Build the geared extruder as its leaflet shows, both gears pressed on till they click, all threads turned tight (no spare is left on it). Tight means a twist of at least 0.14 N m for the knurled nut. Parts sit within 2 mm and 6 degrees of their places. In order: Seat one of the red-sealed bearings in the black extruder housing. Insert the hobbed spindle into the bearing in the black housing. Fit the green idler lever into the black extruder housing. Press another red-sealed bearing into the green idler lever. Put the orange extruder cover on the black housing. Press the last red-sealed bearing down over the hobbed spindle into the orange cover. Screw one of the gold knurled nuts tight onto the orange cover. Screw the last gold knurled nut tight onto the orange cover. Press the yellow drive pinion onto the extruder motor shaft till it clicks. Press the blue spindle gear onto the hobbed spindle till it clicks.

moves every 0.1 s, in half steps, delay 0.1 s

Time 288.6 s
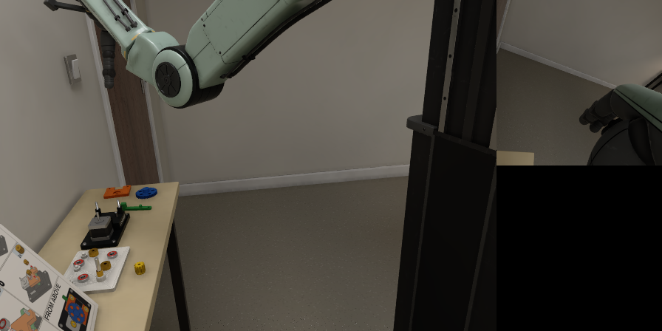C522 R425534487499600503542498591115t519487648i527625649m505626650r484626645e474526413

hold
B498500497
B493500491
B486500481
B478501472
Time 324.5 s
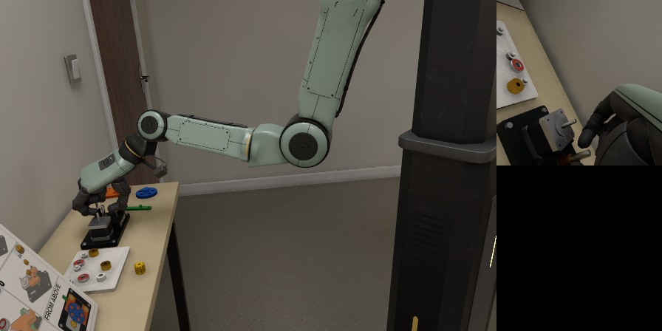C522 R404610453473593523412486455011t522534628i524576630m508553583r487548574e527565435

R499454503495508498500r500500504
R499442509490514495500m500499504
R502448521483520496500t501500500r500500501
R506474538479524502500m500500501
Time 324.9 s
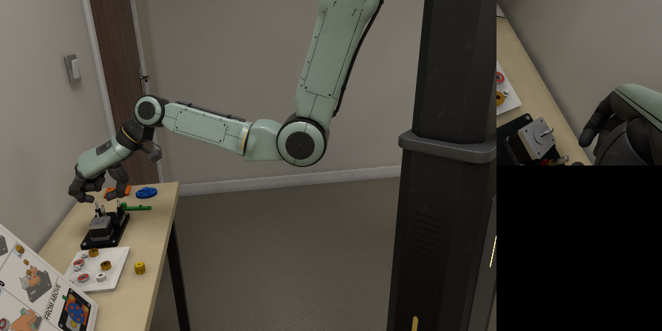C522 R405599456478596518407485466011t522535628i523577631m508552589r487548579e525564436

R510510554479524508500
R511532562479524506500
R508536561478524498500
R504532556479524491500
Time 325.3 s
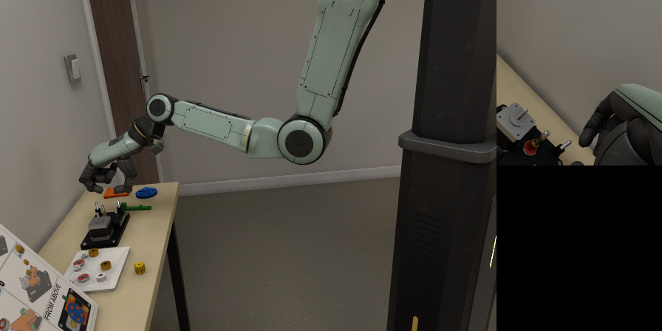C522 R407604468478597505403479487011t523535628i523577631m508552589r487548579e526564439

R505530552479522484500
R504526545480518482500
R504522539483514483500
R503524529487512488500
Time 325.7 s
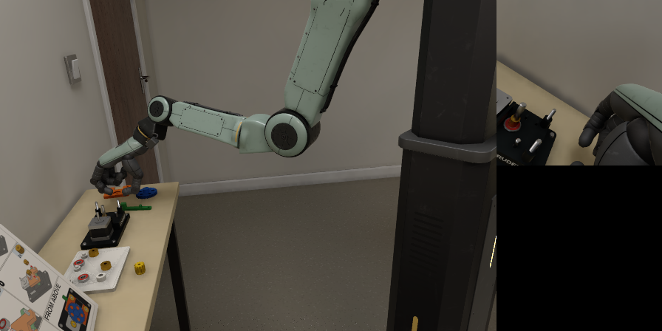C522 R408611478490599492400491504011t523535628i523578631m508552589r487548579e519561445

R501528519491508493500
R501522508496504495500
R501508502
R500500500
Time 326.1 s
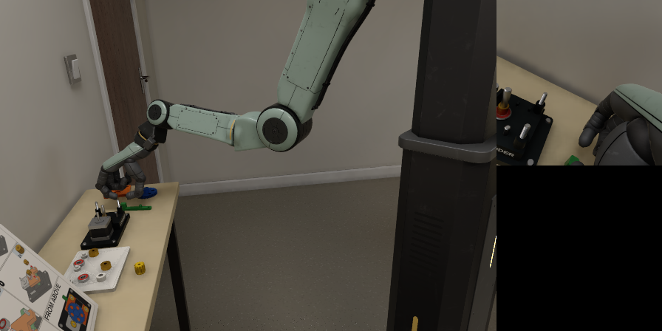C522 R408615480494599488400495508011t523535628i523578631m508552589r487548579e517560447

hold
hold
R500512500
R498530501
R498530501
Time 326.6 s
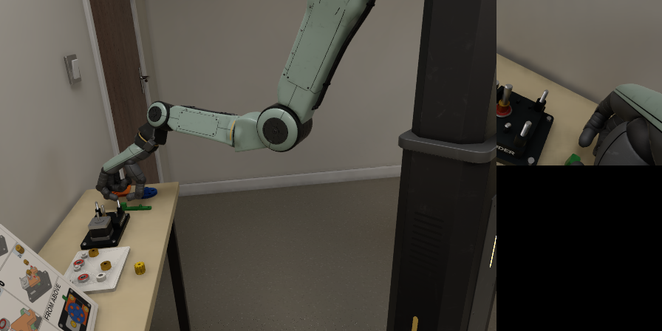C522 R408617480494599488400495508011t523535628i523578631m508552589r487548579e517560447

R500514500
hold
hold
hold
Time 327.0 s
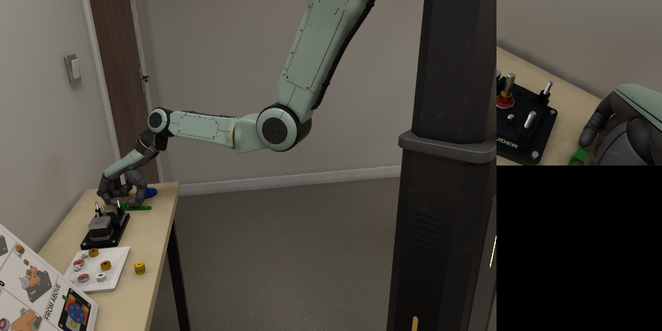C522 R408620480494599488400495508011t523535628i523578631m508552589r487548579e517560447

Rt500503500i501496500
Rt500505500i501495500
Ri501495500
Ri500495500
Ri500495500
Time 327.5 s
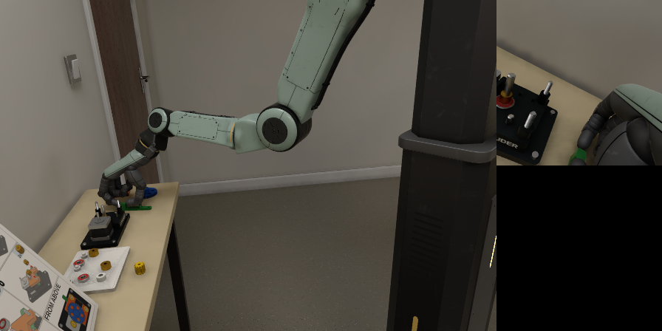C522 R408620480494599488400495508004t523539628i524572631m508552590r487548579e517560447

Rt499501500i500495500
Rt500499500i501499499
Rt500502498i500497497m500500498r500500498
Rt501505497i501495496m500500496r500500496
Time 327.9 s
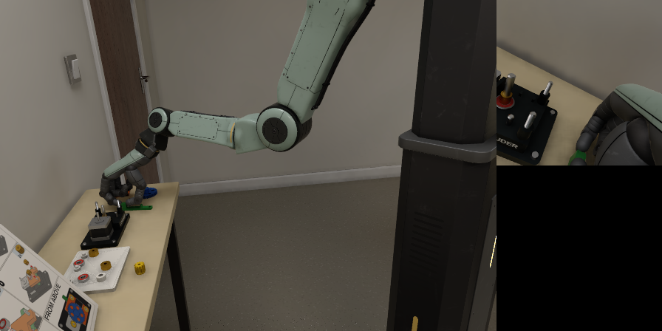C522 R408620480494599488400495508002t522539629i524569631m508552590r487548579e517560447

Rt501506497
Rt501507498i501494498m500500496r500500496
R500500500500498500500m500500496r500500497
Ri501493498m500500496r500500497
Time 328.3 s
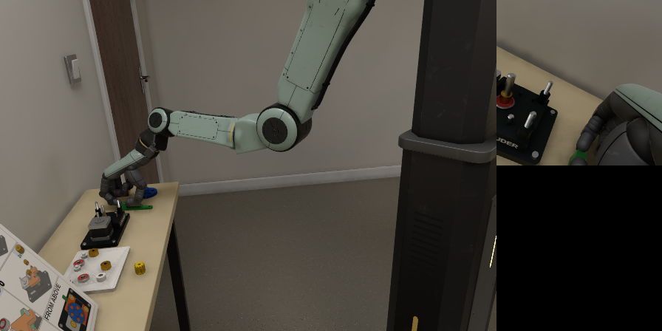C522 R408620480494599488400495508001t523540628i525569630m508553585r487548575e517560447

R500500500m500500496r500501497
Rm500500496r500501497
R500500500
R498482494m500500497r500501497
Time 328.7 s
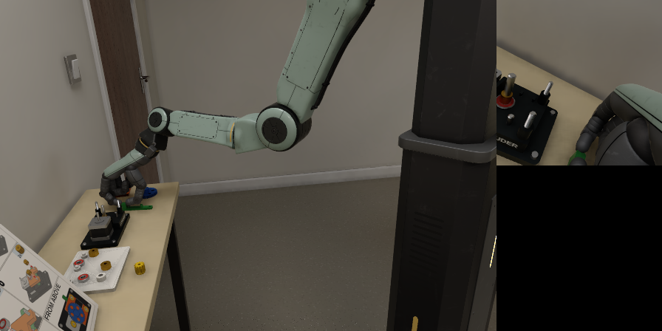C522 R408620480494599488400495507001t523540628i524568631m508553580r487549571e517560447

R492454486500498500500
R479436467500494500500m500501498r500501498
R463434441500490500500
R454436425500488500500
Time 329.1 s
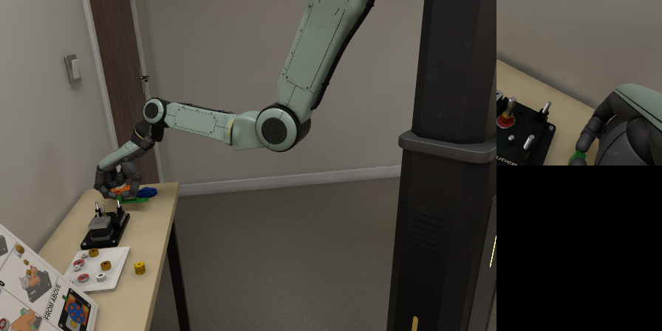C522 R406611476494599488400495505001t523540628i524568631m508553577r487550568e516560446

R454436424499488498500
R460466434499488498500
R470514449498492501500
R480542471498496501500
